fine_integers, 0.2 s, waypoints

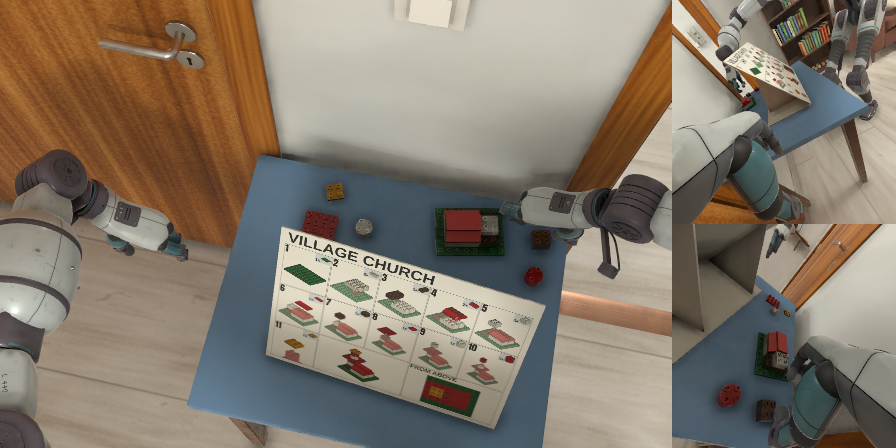R 669 -338 66, 11 -10 -99, 66 75 0, 27, tips 24 25 134, 25 91 136, 9 54 92. L 810 339 96, 0 0 -100, 40 92 0, 50, tips 21 -10 153, 21 -106 155, 9 -54 93. Base. Camera 227 138 1449, 37 -8 -93, -28 -96 -2
66920,-33822,6585,10615,28049,-825,2727,2404,2467,13372,2455,9072,13560,852,5396,9231,80956,33906,9559,6429,30699,-5,5012,2120,-965,15296,2135,-10600,15452,850,-5435,9289,0,0,0

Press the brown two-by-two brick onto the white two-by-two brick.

67123,-34922,6085,6638,28243,-830,2742,2409,2384,13368,2444,9076,13554,853,5476,9152,81063,33868,9617,6429,30683,0,5056,2097,-933,15305,2184,-10626,15449,853,-5420,9214,-6,8,-1
